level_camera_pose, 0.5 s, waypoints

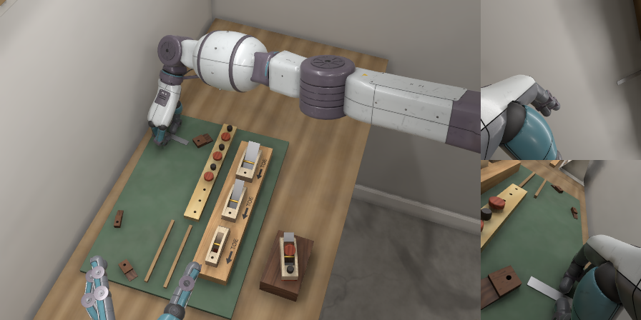R -194 1119 883, 0 100 0, -50 0 -87, 1, tips 24 41 133, 27 71 135, 9 54 80. L -137 703 299, 5 -17 98, 100 -1 -5, 119, tips 22 14 152, 30 -130 154, 6 -130 154. Base. Camera 1130, 1 81 58, 100 -1 0
R452780471500600500450500413001t500500500i500500500m500500500 L466676325505483598600499495119t500500500i500500500m500500500 B500500500

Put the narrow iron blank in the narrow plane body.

R452777471495600504451501413000t501509496i501492496m500501498
